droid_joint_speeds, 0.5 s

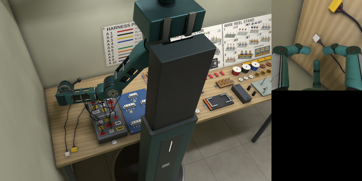R joints -72 28 55 -71 -81 -84, 389 388 830, 49 -9 -87, -85 18 -50, 35, tips 0 -26 137, 22 13 136, -23 13 137. Torso joints 718. Base. Camera -630 386 1924, 61 -26 -75, -38 -93 2

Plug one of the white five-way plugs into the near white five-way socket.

[0.03, 0.14, -0.18, 0.00, -0.14, 0.08, 0.77, 0.000, 0.000, 0.000, 0.000, 0.000, 0.000, 0.000, 0.000, 0.000, 0.000, 0.000, 0.000, 0.000]
